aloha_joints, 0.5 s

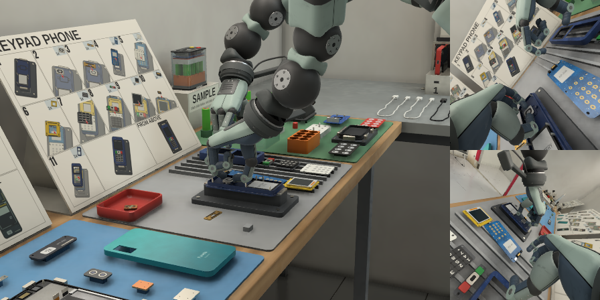R joints 107 24 55 76 30 -45 -107, 531 -74 54, -10 0 -99, -1 100 0, 35, tips 13 7 93, 13 72 94, 5 36 62, -8 33 55. L joints 131 -9 34 120 41 25 29, 482 66 31, 10 4 -99, -99 -3 -11, 5, tips 15 -26 90, 16 -49 92, 6 -37 54, -8 -36 48. Torso joints 619. Base. Camera 62 909 354, 43 -86 -28, -90 -44 -2
[2.289, -0.155, 0.589, 2.095, 0.723, 0.439, 0.500, 0.06, 0.015, -0.026, 0.090, 0.016, -0.049, 0.092, 0.006, -0.037, 0.054, -0.008, -0.036, 0.048, 1.871, 0.422, 0.962, 1.321, 0.532, -0.784, -1.859, 0.43, 0.013, 0.007, 0.093, 0.013, 0.072, 0.094, 0.005, 0.036, 0.062, -0.008, 0.033, 0.055, 0.619, 0.000, 0.000, 0.000]

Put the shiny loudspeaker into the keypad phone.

[2.286, -0.169, 0.595, 2.097, 0.733, 0.440, 0.518, 0.00, 0.015, -0.029, 0.089, 0.016, -0.046, 0.090, 0.006, -0.037, 0.055, -0.008, -0.035, 0.049, 1.871, 0.422, 0.961, 1.322, 0.532, -0.783, -1.859, 0.44, 0.013, 0.006, 0.093, 0.013, 0.072, 0.094, 0.005, 0.037, 0.062, -0.008, 0.034, 0.055, 0.619, 0.000, 0.000, 0.000]
